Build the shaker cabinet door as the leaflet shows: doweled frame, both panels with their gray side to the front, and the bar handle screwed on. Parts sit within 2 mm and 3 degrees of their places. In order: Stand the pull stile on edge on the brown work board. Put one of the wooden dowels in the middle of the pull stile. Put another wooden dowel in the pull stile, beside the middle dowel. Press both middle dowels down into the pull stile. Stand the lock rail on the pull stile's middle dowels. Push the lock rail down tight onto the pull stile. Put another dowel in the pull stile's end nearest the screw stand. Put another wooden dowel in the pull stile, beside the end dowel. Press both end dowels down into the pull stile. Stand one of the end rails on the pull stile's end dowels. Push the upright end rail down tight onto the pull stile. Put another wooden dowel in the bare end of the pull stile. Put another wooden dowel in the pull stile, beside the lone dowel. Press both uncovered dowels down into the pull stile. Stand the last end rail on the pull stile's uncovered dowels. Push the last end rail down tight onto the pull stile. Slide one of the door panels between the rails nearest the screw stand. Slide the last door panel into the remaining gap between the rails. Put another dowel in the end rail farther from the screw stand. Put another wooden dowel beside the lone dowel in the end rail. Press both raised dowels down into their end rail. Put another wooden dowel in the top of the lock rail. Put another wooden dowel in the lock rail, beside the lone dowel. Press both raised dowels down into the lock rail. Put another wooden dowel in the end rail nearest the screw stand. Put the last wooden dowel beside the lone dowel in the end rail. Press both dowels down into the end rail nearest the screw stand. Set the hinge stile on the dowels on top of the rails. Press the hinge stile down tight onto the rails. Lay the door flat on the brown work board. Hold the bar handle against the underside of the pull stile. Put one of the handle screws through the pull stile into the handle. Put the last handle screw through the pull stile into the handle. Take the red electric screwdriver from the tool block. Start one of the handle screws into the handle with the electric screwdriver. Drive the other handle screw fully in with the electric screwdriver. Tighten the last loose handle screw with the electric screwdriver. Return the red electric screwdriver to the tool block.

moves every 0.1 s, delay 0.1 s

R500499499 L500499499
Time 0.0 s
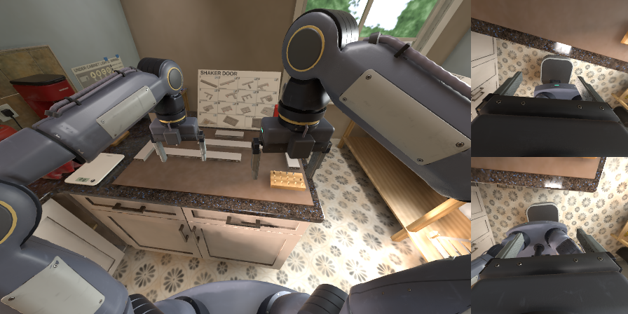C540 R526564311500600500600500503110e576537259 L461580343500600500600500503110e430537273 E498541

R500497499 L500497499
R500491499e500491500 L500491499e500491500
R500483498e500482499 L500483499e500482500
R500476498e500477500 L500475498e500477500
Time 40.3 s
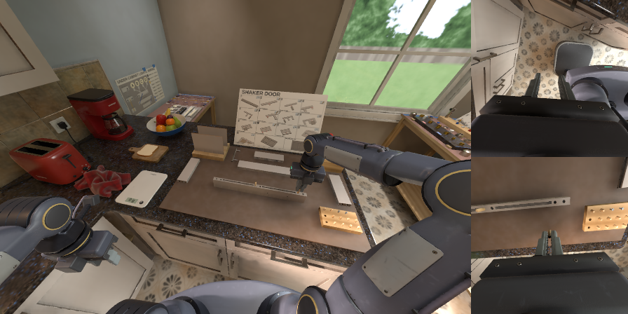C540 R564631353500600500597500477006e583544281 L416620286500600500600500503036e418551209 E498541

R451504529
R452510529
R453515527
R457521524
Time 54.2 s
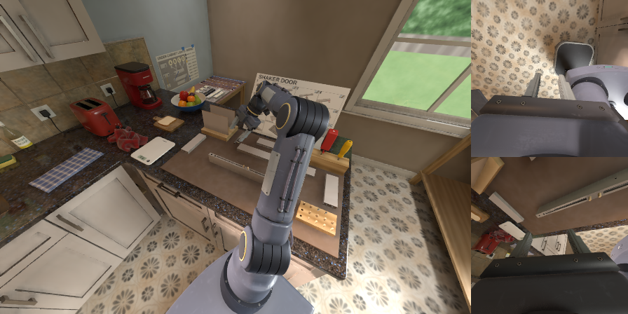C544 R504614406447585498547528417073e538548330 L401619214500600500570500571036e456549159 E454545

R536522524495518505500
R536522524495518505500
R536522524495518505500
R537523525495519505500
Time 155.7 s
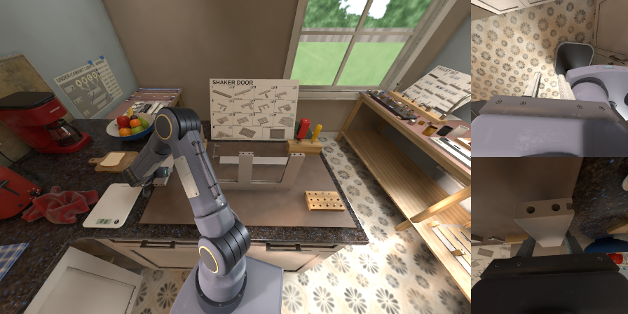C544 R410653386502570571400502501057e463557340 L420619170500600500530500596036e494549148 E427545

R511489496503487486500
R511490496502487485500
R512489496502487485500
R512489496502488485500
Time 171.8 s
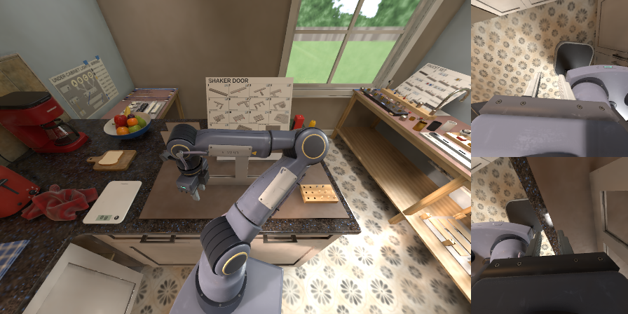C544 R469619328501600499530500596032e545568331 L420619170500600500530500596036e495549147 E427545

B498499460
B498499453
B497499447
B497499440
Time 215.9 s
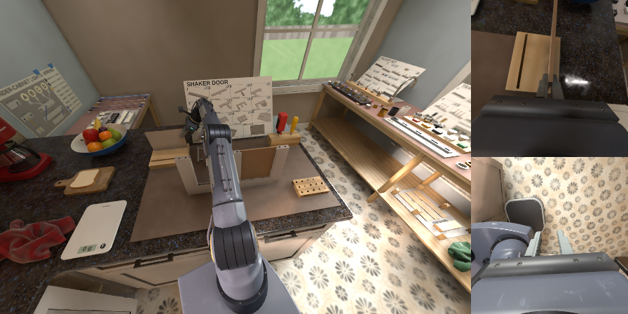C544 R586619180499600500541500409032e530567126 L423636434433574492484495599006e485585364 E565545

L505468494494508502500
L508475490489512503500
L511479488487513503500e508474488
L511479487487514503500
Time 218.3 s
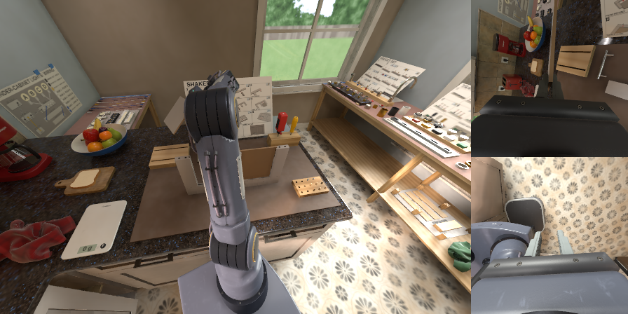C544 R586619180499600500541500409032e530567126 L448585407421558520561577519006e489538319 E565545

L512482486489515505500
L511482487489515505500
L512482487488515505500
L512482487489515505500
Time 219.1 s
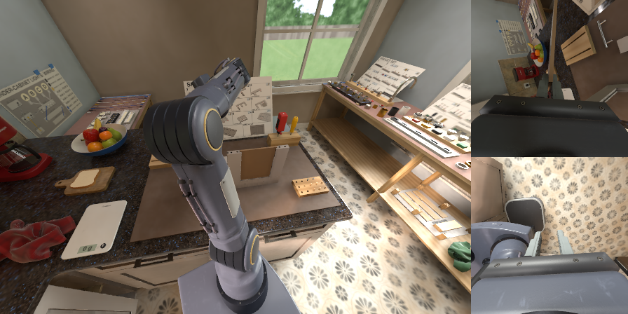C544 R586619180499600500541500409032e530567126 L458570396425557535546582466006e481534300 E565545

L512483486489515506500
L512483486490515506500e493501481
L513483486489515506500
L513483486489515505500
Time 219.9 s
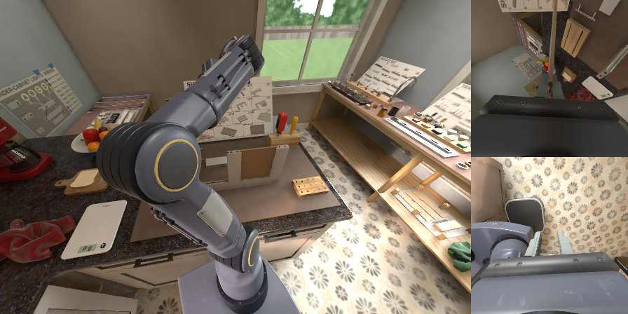C544 R586619180499600500541500409032e530567126 L469556384435559548510569428006e474535286 E565545

L513484484489515506500
L512485485490515506500
L512485486490515506500
L512486487490514505500
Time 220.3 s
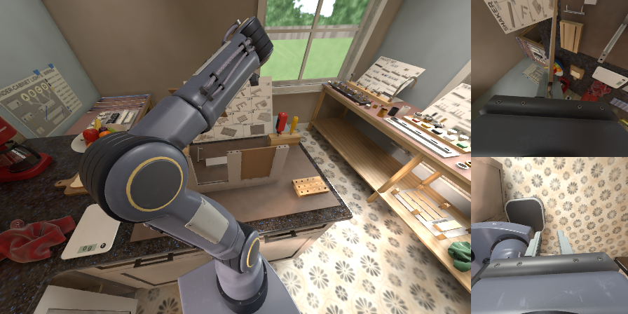C544 R586619180499600500541500409032e530567126 L474550377440561552487557419006e470536283 E565545

L509489490492510504500
L505492493495507503500
L502496497
hold
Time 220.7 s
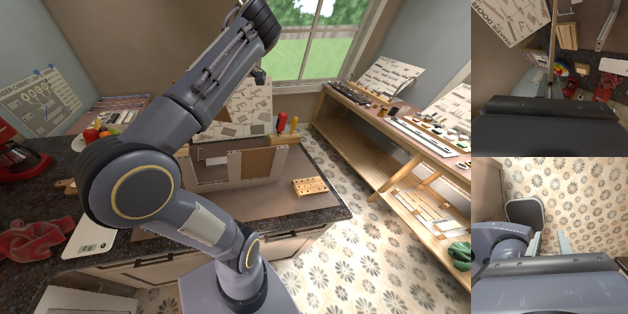C544 R586619180499600500541500409032e530567126 L478545373445564554470545416006e468537282 E565545

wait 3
L500500501
L500500502
hold
hold
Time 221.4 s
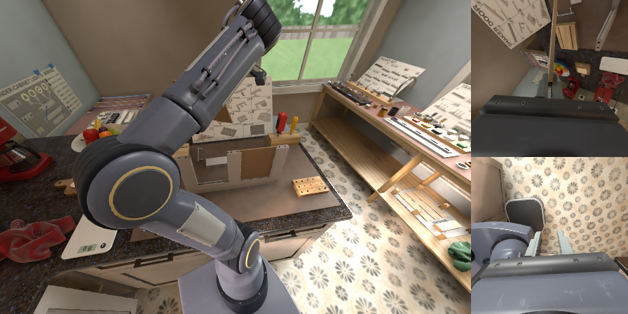C544 R586619180499600500541500409032e530568126 L478545373445564554470545416006e468537282 E565545

hold
B500499500
B498493500
B495483500
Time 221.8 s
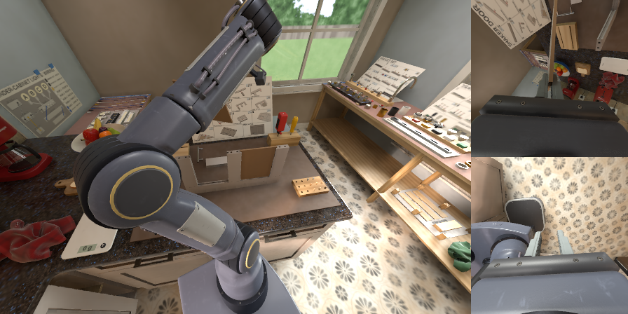C544 R586619180499600500541500409032e530567126 L478545373445564554470545416006e468537282 E565545

B494479500
B496485500
B502492505
B512493515
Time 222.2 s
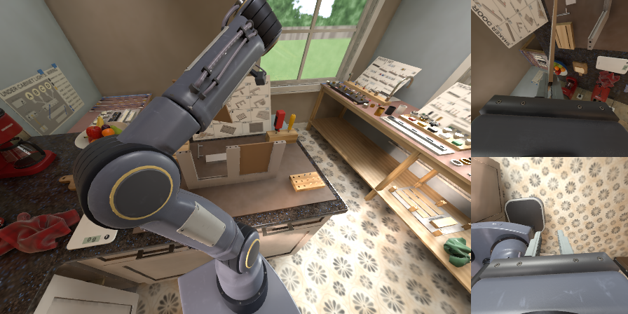C544 R586619181499600501541501409032e530568128 L478545373445564555470546416006e468537284 E565545

L501502505500500500500 B524488528
B534482541
B544477554
B551474562
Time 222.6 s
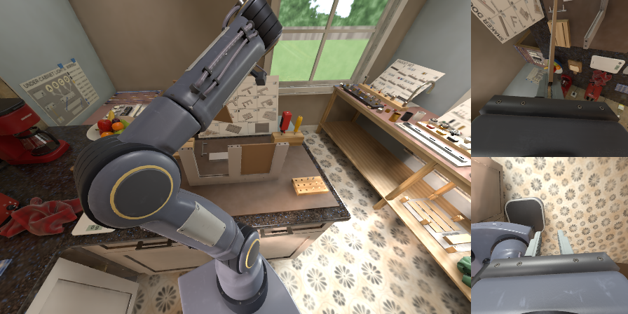C544 R586619180499600500541500409032e526567126 L478545373446564554470545416006e467537283 E565545

B557471569
B558471571
B561470574
B558471570
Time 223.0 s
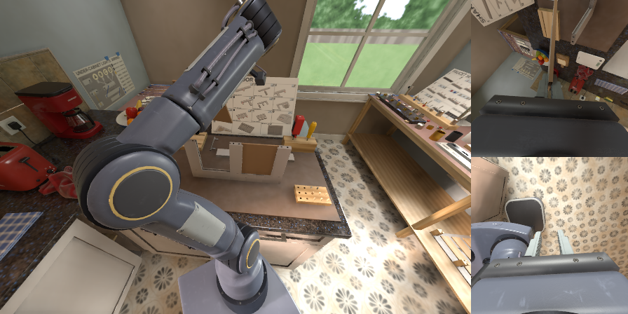C544 R586619180499600500541500409032e524568127 L478545373446564554470545416006e466537284 E565545

B553473565
B546476557
B539479549
B528485535
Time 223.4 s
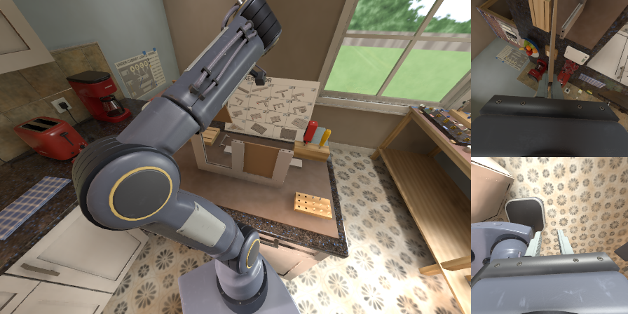C544 R585619180499600500541500409032e525567126 L478545373445564554470545416006e466537283 E565545

B517491521
hold
hold
hold
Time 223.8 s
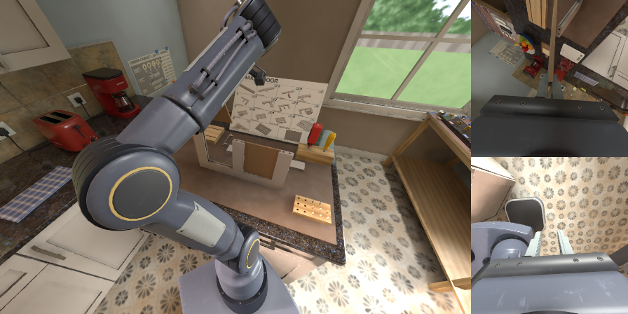C544 R585619180499600500541500409032e529568126 L477545373445564554470545416006e467537282 E565545

hold
hold
L502504500
L502511500
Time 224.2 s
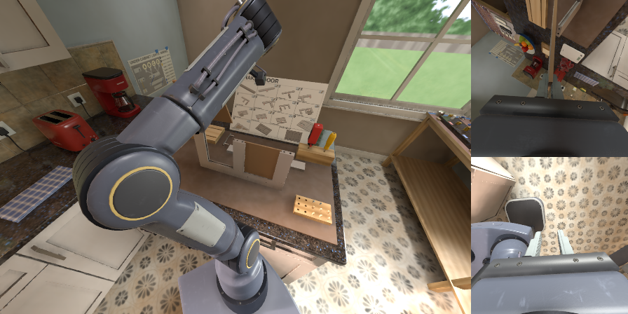C544 R586619180499600500541500409032e530568126 L478545373446564554470545416006e468537282 E565545

L504519500
L506525500
L505526499
L503522500
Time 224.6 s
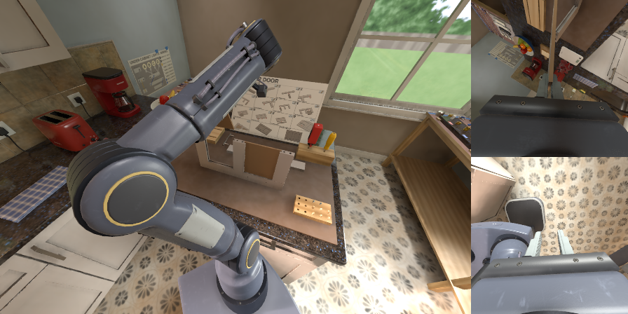C544 R586619180499600500541500409032e530567126 L480554373445564555470545416006e467537281 E565545

L501517500
L500513500
hold
L500502500
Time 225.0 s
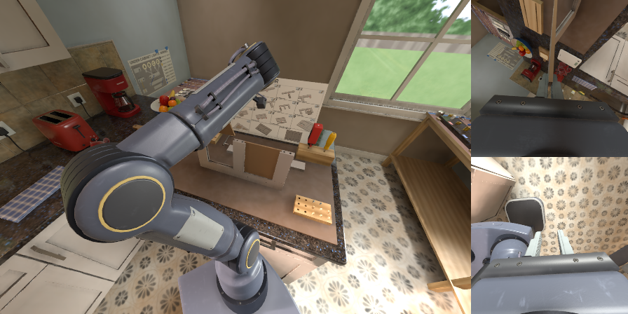C544 R586619180499600500541500409032e530567126 L480561373445564554470545416006e466538279 E565545

hold
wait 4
L501504500500501501500
L501508501
L500509501501501501500
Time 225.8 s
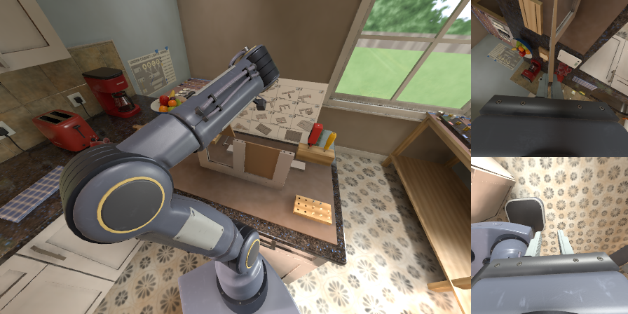C544 R586619180499600500541500409032e530567126 L480563373446564555469545416006e466538279 E565545

L499507501
L498504500
L497501500
L499501500501500501500
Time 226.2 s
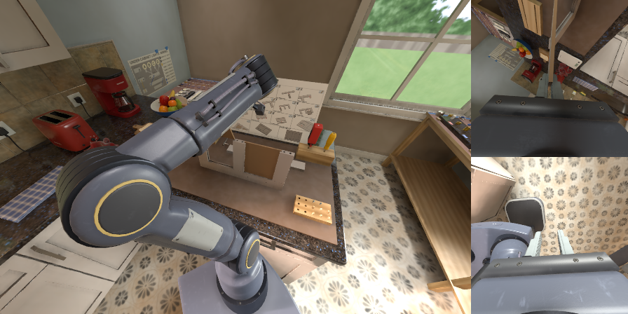C544 R586619180499600500541500409032e530568126 L480565373446563555468545417006e466538278 E565545

L501502499501500502500
L503503498501499503500
L503502499501499504500
L503501503498500504500
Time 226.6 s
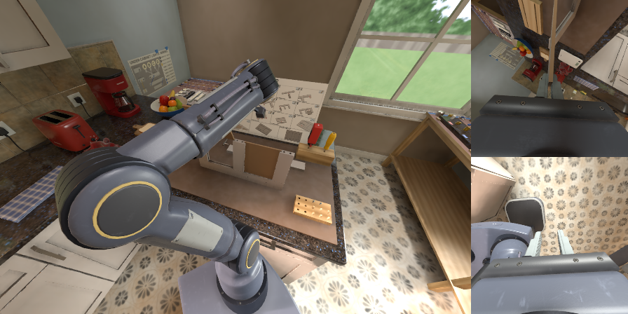C544 R586619180499600500541500409032e530568126 L480566372444561556467546417006e466538278 E565545

L503498507495500503500
L505495514490500504500
L508494520487500506500
L510494524484500507500
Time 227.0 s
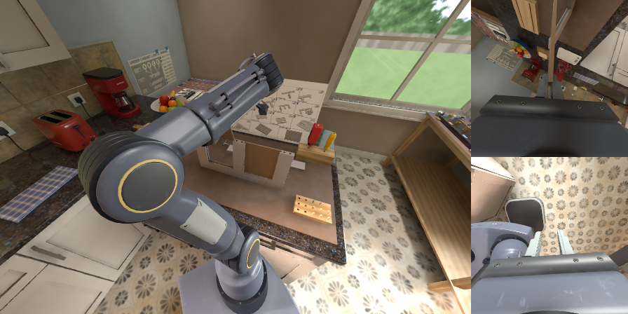C544 R586619180499600500541500409032e530568127 L482565376441563550465535413006e469537284 E565545

L510495525483500507500
L510497526483500507500
L510499525486500506500
L508499519490500504500
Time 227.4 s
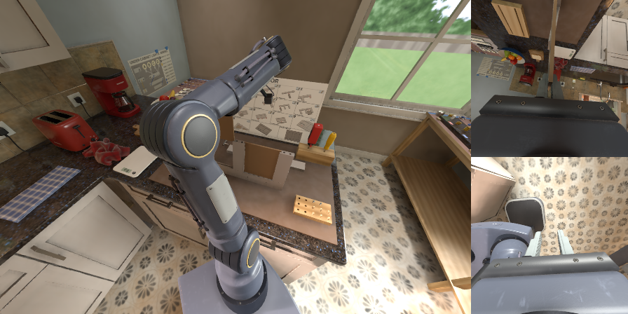C544 R586619180499600500541500409032e530568126 L487563386434567533463510408006e480534301 E565545

L505499511493500503500
L502499505
hold
hold
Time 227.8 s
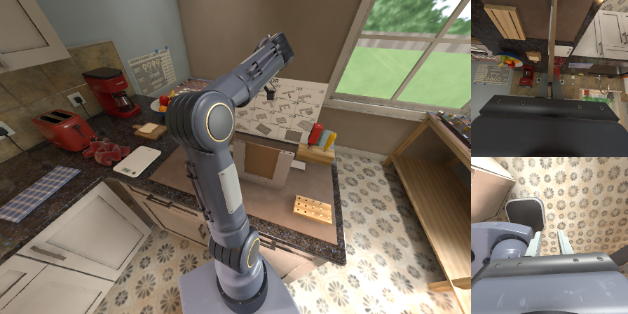C544 R586619180499600500541500409032e530568126 L489563391431567527463500407006e486535311 E565545

hold
L500499499500501500500
L500503499
L500510500
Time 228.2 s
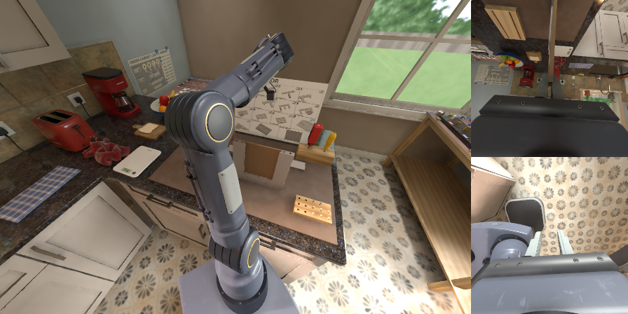C544 R586619180499600500541500409032e530567126 L489563391432567528462500407006e485535310 E565545

L500520500
L500529500
L500535499
L500536499
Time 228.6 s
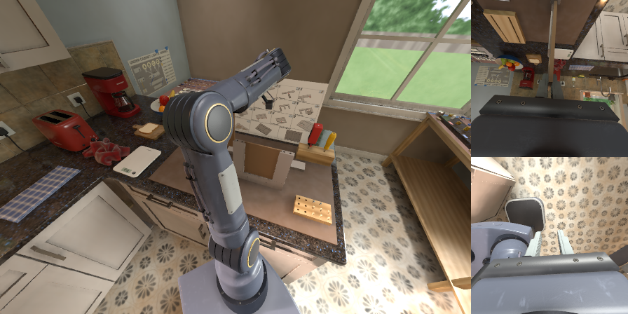C544 R586619180499600500541500409032e530567126 L489573391432567528462500407006e485535310 E565545

L500536500
L500536500
L500536500
L500537500
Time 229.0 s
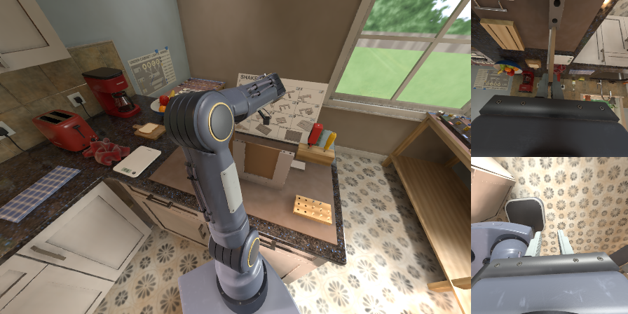C544 R586619180499600500541500409032e530567126 L489588391432567528462500407006e486535310 E565545

L500535500
L501532499
L501528499
L501520499
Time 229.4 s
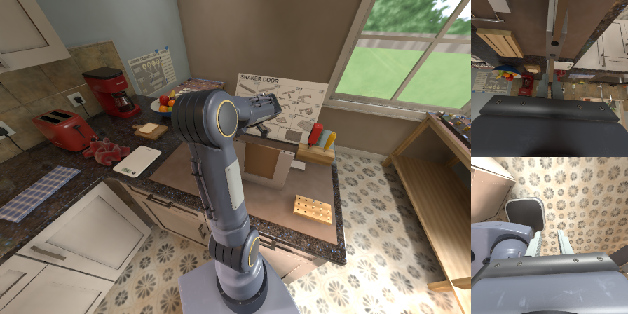C544 R586619180499600500541500409032e530567126 L489603391432567528462500407006e487536313 E565545

L500512499
L500509500
L501506500
hold
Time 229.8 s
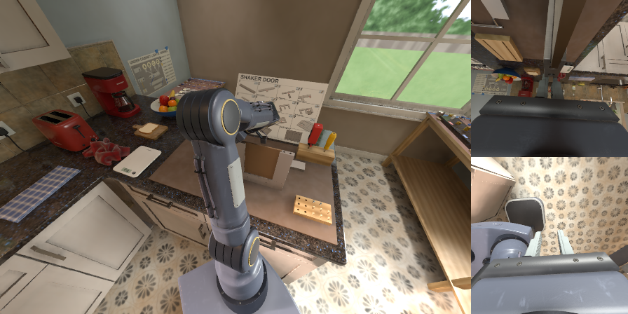C544 R586619180499600500541500409032e530567126 L489609391432568528462500407006e489537316 E565545

hold
hold
L500500499500500500519
hold
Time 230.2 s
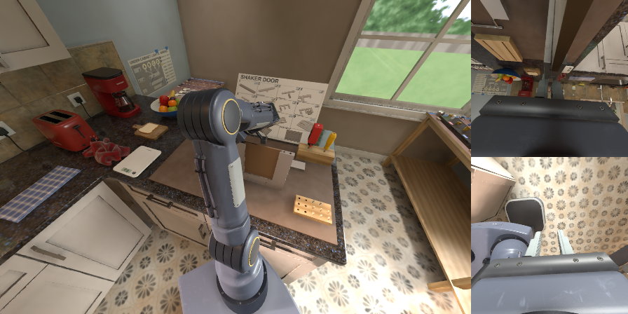C544 R586619180499600500541500409032e530567126 L489609391432568528462500407006e489537316 E565545

hold
hold
L500499500
L502493499
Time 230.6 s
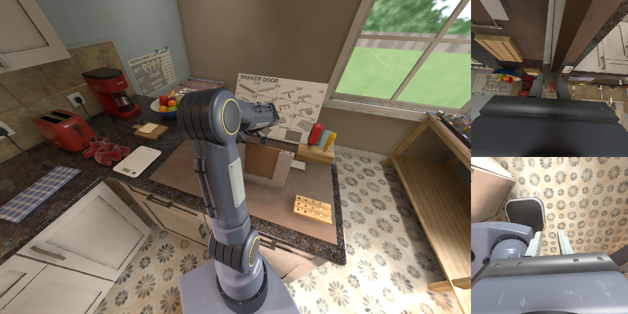C544 R586619180499600500541500409032e530567126 L489609391432568528462500407025e489537316 E565545

L505485498
L509473495500499499500
L512464492501498498500
L512463486504494495500
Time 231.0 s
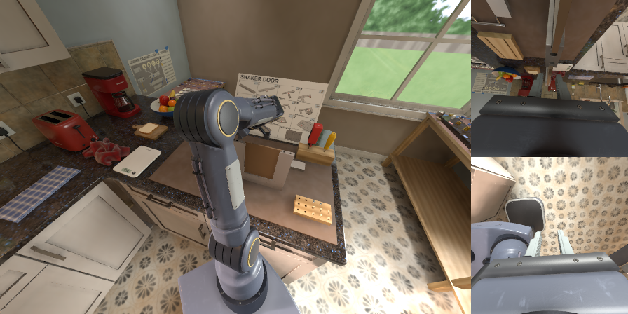C544 R586619180499600500541500409032e530567126 L492601389432568527463501407025e488536314 E565545

L511468480506489491500
L514477476507486488500
L519484474507486488493
L526491471507486488500
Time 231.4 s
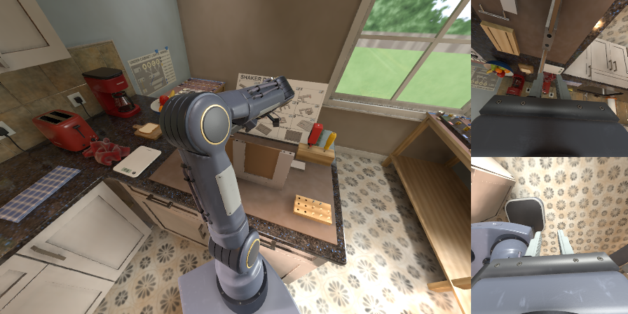C544 R586619180499600500541500409032e530567126 L497590381438575524478513403025e484535309 E565545

L532498470507486488500
L537506469506486488500
L541511468506485488500
L544516469505485488500
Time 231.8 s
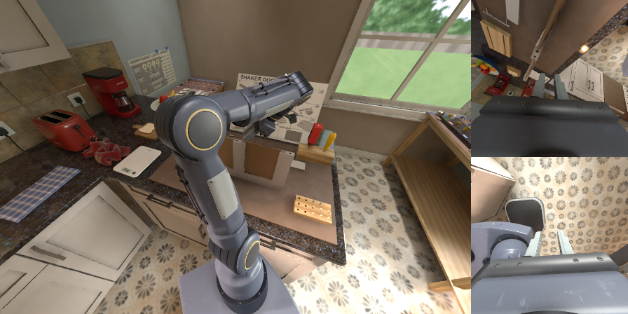C544 R586619180499600500541500409032e530567126 L511589368447583520501524403018e482535307 E565545

L546521469505486488500
L546524471504487489500
L546526472504487489500
L547529473503486489500
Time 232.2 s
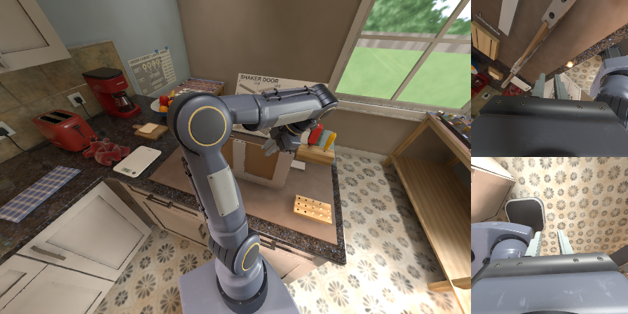C544 R586619180499600500541500409032e530567126 L530598356457589517524529408018e485536311 E565545

L546531474503486490500
L544531477502487490500
L544533477502487490500
L544534479501486490500
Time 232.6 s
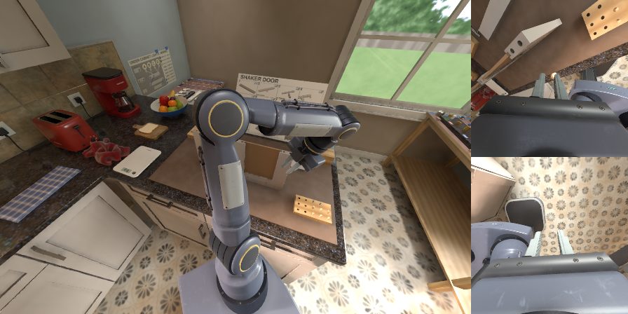C544 R586619180499600500541500409032e530568126 L549610345467594513546528416018e493537318 E565545

L544535481501486490500
L544537482501485489500e529511521
L543539484500484489500
L539539488499483489500
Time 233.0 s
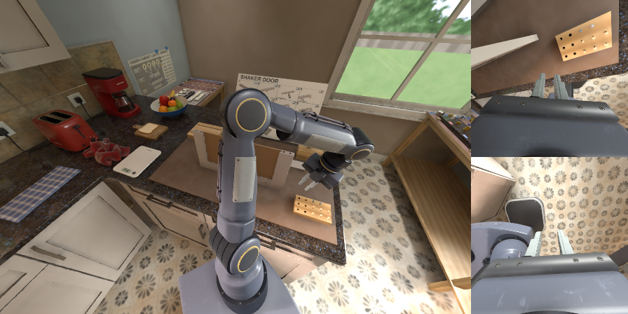C544 R585619180499600500541500409032e530568126 L567625336478597509566522428018e505541326 E565545

L535536492499483489500
L530534495499482489500
L525532499498483490500
L518530503497484490500
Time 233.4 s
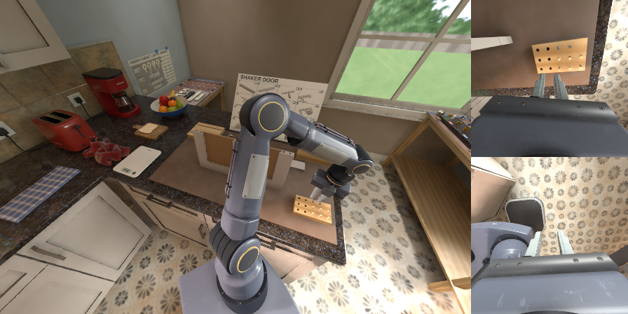C544 R585619180499600500541500409032e529568126 L581640333490599504584510447018e516546332 E565545

L513528506497485491500
L506525505498490494500
L502521503
L500513501500499499500
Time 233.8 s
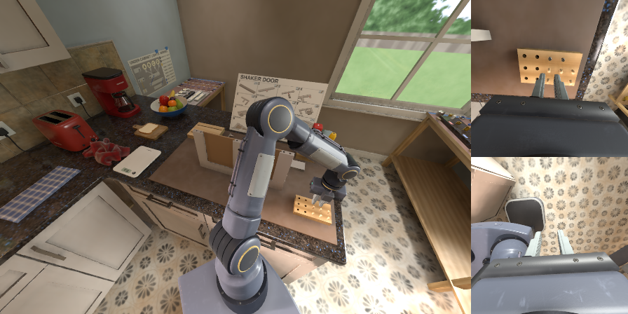C544 R585619180499600500541500409032e530568126 L586652334500600499593500463018e520549335 E565545

hold
hold
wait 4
L498499500
hold
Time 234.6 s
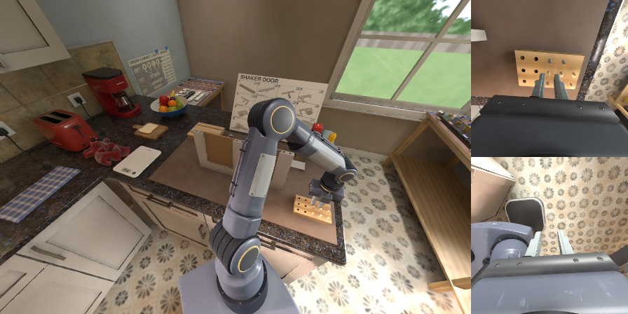C544 R585619180499600500541500409032e530567126 L586654334500600499593499463018e522550336 E565545

hold
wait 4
L499506499501500500500
L499512499
L498515500501499500500
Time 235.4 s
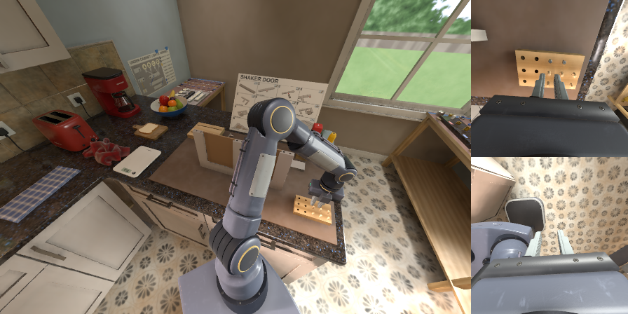C544 R585619180499600500541500409032e530568126 L586655334500600499593500463018e522550336 E565545

L499512501
L499507500
hold
hold
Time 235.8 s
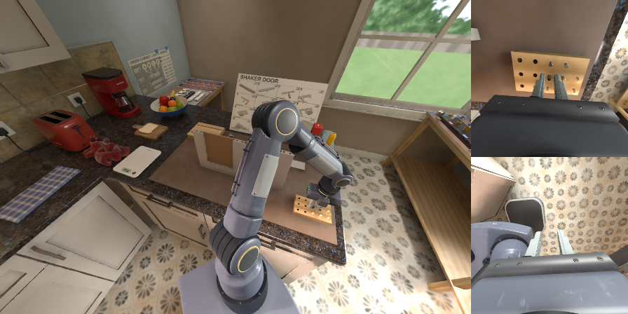C544 R585619180499600500541500409032e529567126 L586660334500600500593500464018e524552337 E565545

L499499500500500500482
hold
hold
hold
hold
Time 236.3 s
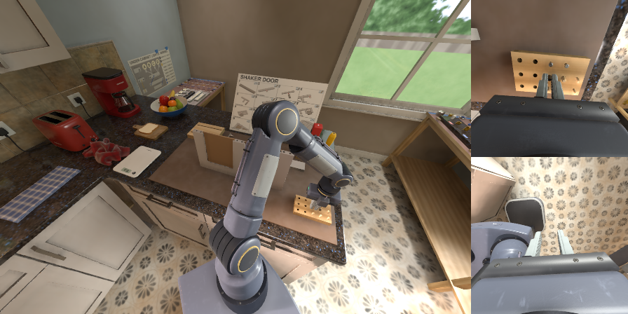C544 R585619180499600500541500409032e530567126 L586660334500600500593500464007e525552337 E565545

hold
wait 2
L499491500
L498482500
L496473499
